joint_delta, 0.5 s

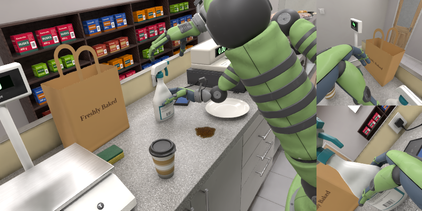R joints -7 50 10 105 -13 -49 66, 754 85 96, 40 91 -12, 92 -40 0, 59, tips 14 5 147, 23 78 144, 6 80 144. L joints 4 21 52 100 -87 93 146, 632 138 337, 62 -2 -78, -22 -96 -15, 112, tips 15 22 142, 23 -104 144, 6 -105 144. Torso joints 429. Camera 6 724 558, 70 -57 -44, -67 -73 -13

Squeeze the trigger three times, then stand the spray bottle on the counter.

R488455507509527532495485t502533501i498473493m500483495 L432554466483415552560499t500500500i500500500m500499500
